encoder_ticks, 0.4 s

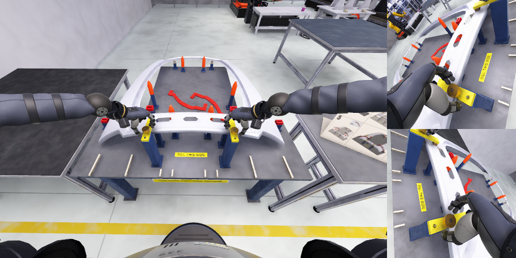R joints 117 46 -142 108 96 -18 7, 529 -180 290, 0 0 -100, 68 74 0, 50, tips 15 14 124, 23 79 125, 6 79 125, -10 40 66, -22 39 59. L joints 109 56 -129 108 86 -28 11, 532 217 290, -1 0 -100, -75 66 0, 49, tips 15 -15 124, 24 -79 125, 6 -78 125, -10 -40 66, -22 -39 59. Torso joints 787. Base. Head 0 50. Camera 127 1 774, 64 0 -77, 0 -100 0
3377,2568,433,3273,3137,1845,2125,50,15,14,124,23,79,125,6,79,125,-10,40,66,-22,39,59,3286,2685,576,3275,3027,1729,2177,49,15,-15,124,24,-79,125,6,-78,125,-10,-40,66,-22,-39,59,787,0,0,2048,2049,2618

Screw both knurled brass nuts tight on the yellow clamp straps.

3209,2640,683,3189,3361,1644,1659,50,15,14,124,23,79,125,6,79,126,-10,40,65,-21,39,59,3204,2711,697,3341,2735,1579,2589,49,16,-14,124,24,-79,125,6,-78,125,-10,-40,66,-21,-39,59,782,0,0,2048,2049,2618
